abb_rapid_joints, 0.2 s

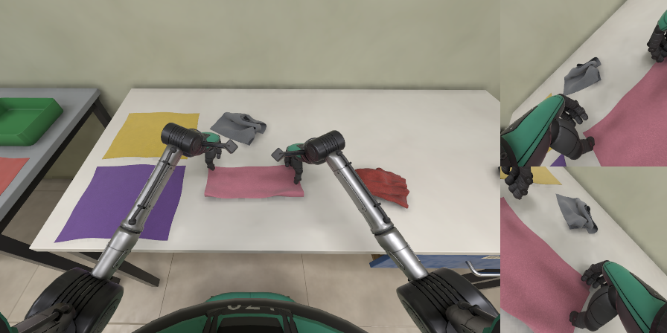R joints 19 19 -24 99 15 -75 17, 501 -136 819, -10 -2 -99, 98 18 -10, 60, tips 15 10 124, 21 85 125, 4 85 125, -13 84 122, -27 87 109. L joints 18 12 -22 101 8 -75 15, 519 113 853, -1 0 -100, -99 17 1, 32, tips 15 -23 124, 21 -70 125, 4 -70 126, -13 -71 121, -27 -73 109. Torso joints 310. Base. Head 0 49. Camera 104 0 1359, 61 0 -79, 0 -100 0
T_ROB_R: MoveAbsJ [18.6,18.5,-24.5,99.0,14.7,-74.8,16.7], vmax, fine, tool0;
T_ROB_R: g_MoveTo 60.0;
T_ROB_R: Set_thumb [15.0,9.6,124.2];
T_ROB_R: Set_index [21.1,84.8,125.1];
T_ROB_R: Set_middle [4.2,84.5,125.4];
T_ROB_R: Set_ring [-12.6,84.4,122.1];
T_ROB_R: Set_little [-27.4,86.7,109.2];
T_ROB_L: MoveAbsJ [18.4,12.2,-21.8,101.5,8.3,-74.8,15.0], vmax, fine, tool0;
T_ROB_L: g_MoveTo 32.3;
T_ROB_L: Set_thumb [15.0,-23.1,124.2];
T_ROB_L: Set_index [21.0,-70.4,125.2];
T_ROB_L: Set_middle [4.0,-70.4,125.5];
T_ROB_L: Set_ring [-12.6,-71.1,121.5];
T_ROB_L: Set_little [-27.3,-72.6,109.4];
Set_torso [310.4];
Set_base [0.0,0.0,0.0];
Set_head [0.1,48.7];

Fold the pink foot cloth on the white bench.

T_ROB_R: MoveAbsJ [19.3,18.2,-24.6,97.7,14.9,-74.6,16.4], vmax, fine, tool0;
T_ROB_R: Set_thumb [15.2,9.4,124.4];
T_ROB_R: Set_index [21.1,84.7,125.1];
T_ROB_R: Set_middle [4.3,84.5,125.6];
T_ROB_R: Set_ring [-12.7,83.9,122.0];
T_ROB_L: MoveAbsJ [18.4,12.1,-21.8,101.4,8.3,-74.8,15.0], vmax, fine, tool0;
T_ROB_L: g_MoveTo 32.2;
T_ROB_L: Set_thumb [15.0,-22.8,124.4];
T_ROB_L: Set_middle [4.0,-70.3,125.6];
T_ROB_L: Set_ring [-12.7,-71.3,121.4];
Set_base [0.0,0.1,0.0];
